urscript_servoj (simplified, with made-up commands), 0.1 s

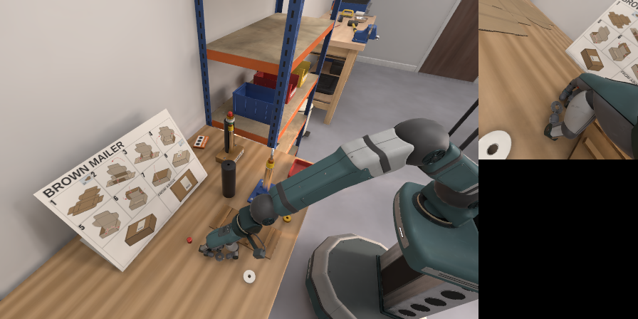R joints -30 48 80 14 16, 658 371 776, -5 17 -98, 96 29 0, 21, tips 16 22 106, 17 72 107, 6 44 75. Torso joints 486. Base. Camera 526 598 1440, 24 -68 -70, -93 -36 3
servoj([-0.5206, 0.8452, 1.3900, 0.2391, 0.2852])
rq_move(200)
set_thumb([0.016, 0.022, 0.106])
set_index([0.017, 0.072, 0.107])
set_middle([0.006, 0.044, 0.075])
set_torso([0.486])
set_base([0.000, 0.000, 0.0000])

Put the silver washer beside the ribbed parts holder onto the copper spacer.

servoj([-0.5207, 0.8463, 1.3908, 0.2367, 0.2851])
rq_move(216)
set_thumb([0.017, 0.027, 0.106])
set_index([0.018, 0.068, 0.107])
set_base([0.000, 0.000, 0.0001])
